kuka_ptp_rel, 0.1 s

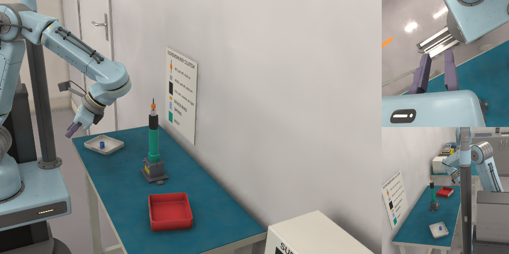R joints -71 14 -21 108 -50 121 -61, 273 226 197, -22 -62 -75, -94 33 0, 24. Torso joints 320. Base. Camera 1323 72 669, -81 42 -41, 44 90 3

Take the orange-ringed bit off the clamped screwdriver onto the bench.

PTP_REL {A1 -0.33, A2 -0.96, A3 -1.56, A4 1.67, A5 4.77, A6 0.30, A7 6.49}
